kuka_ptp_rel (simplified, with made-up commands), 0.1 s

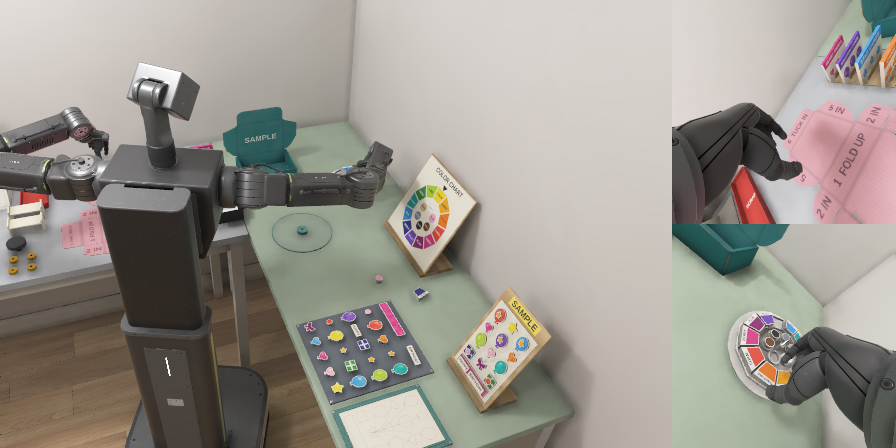R joints 57 70 -67 64 106 -46 -37, 555 -510 61, 0 0 -100, 95 32 0, 23, tips 13 15 104, 12 64 105, 5 37 62, -8 34 55, -18 33 50. L joints 98 92 -95 137 64 -66 50, 416 322 197, 0 0 -100, -100 0 0, 23, tips 12 -14 105, 12 -64 106, 5 -36 62, -9 -34 55, -18 -33 50. Torso joints 728. Base. Camera -1146 -436 1265, 77 0 -64, 4 -100 5

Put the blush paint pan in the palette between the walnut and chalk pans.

R: PTP_REL {A1 -2.17, A2 4.95, A3 0.06, A4 4.89, A5 2.40, A6 1.64, A7 -0.44}
R: GRIP(23.1)
L: PTP_REL {A1 -0.01, A2 -0.05, A3 -0.01, A4 -0.06, A5 0.00, A6 0.02, A7 -0.01}
L: GRIP(23.5)
